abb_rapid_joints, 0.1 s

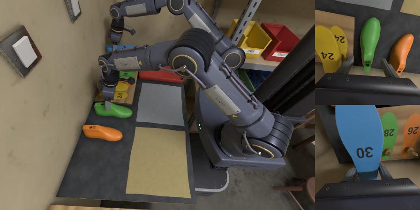R joints 12 55 -12 48 -6 62 -17, 658 -402 888, 17 0 -98, 0 100 0, 56. L joints -30 67 -12 60 -15 54 36, 615 -26 854, 17 2 -98, -8 100 1, 78. Torso joints 492. Base. Camera 423 419 1414, -6 -62 -78, -99 -4 10
T_ROB_R: MoveAbsJ [11.6,54.7,-12.3,47.8,-6.3,62.1,-17.2], vmax, fine, tool0;
T_ROB_R: g_MoveTo 56.3;
T_ROB_L: MoveAbsJ [-29.8,66.7,-12.1,60.0,-15.1,54.1,36.4], vmax, fine, tool0;
T_ROB_L: g_MoveTo 78.3;
Set_torso [491.7];
Set_base [0.0,0.0,0.0];

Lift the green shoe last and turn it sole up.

T_ROB_R: MoveAbsJ [11.6,54.9,-12.4,48.0,-6.3,61.8,-16.7], vmax, fine, tool0;
T_ROB_R: g_MoveTo 46.5;
T_ROB_L: MoveAbsJ [-29.5,67.6,-12.2,60.2,-15.2,53.0,36.6], vmax, fine, tool0;
Set_base [0.2,-0.1,0.0];
